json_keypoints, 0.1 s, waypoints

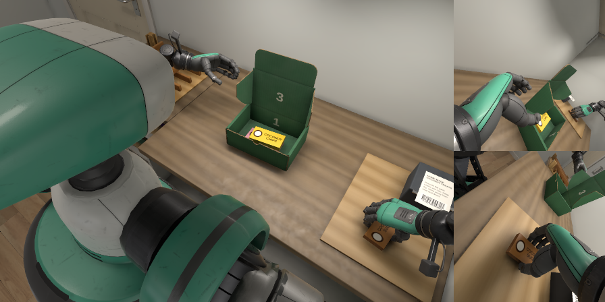R 429 -425 885, 18 -3 -98, 11 99 -1, 49, tips 15 13 124, 21 77 125, 4 77 125, -12 76 122, -27 74 109. L 576 182 1041, -21 -94 -27, -97 23 -2, 60, tips 15 -10 124, 21 -84 125, 4 -84 125, -12 -85 121, -28 -87 110. Base. Camera -38 -303 1610, 48 40 -78, 60 -80 -5
{"right": {"points": [407.1, -422.1, 1002.6, 425.6, -459.6, 884.9, 432.9, -390.9, 884.4], "thumb": [15.0, 13.1, 124.4], "index": [21.1, 77.4, 125.2], "middle": [3.7, 77.1, 125.3], "ring": [-12.4, 75.7, 121.8], "little": [-27.3, 73.7, 109.2]}, "left": {"points": [601.3, 294.7, 1072.9, 536.9, 191.1, 1039.6, 614.4, 173.0, 1041.5], "thumb": [15.2, -9.5, 124.2], "index": [21.0, -84.0, 125.3], "middle": [4.3, -84.2, 125.0], "ring": [-12.3, -85.0, 121.3], "little": [-27.7, -87.0, 109.6]}, "base": [0.0, 0.0, 0.000]}

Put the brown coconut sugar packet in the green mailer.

{"right": {"points": [407.2, -422.1, 1008.6, 426.4, -452.5, 890.8, 432.1, -398.0, 890.5], "thumb": [14.8, 26.4, 123.1], "index": [21.0, 69.6, 124.2], "middle": [3.8, 74.3, 123.9], "ring": [-12.2, 73.2, 121.1], "little": [-27.4, 73.5, 109.2]}, "left": {"points": [602.0, 295.1, 1073.1, 537.5, 191.5, 1039.8, 615.2, 173.3, 1041.7], "thumb": [15.3, -9.2, 124.2], "middle": [4.3, -84.1, 125.0], "ring": [-12.0, -85.7, 121.3], "little": [-27.8, -86.8, 109.6]}, "base": [0.5, -0.1, 0.000]}
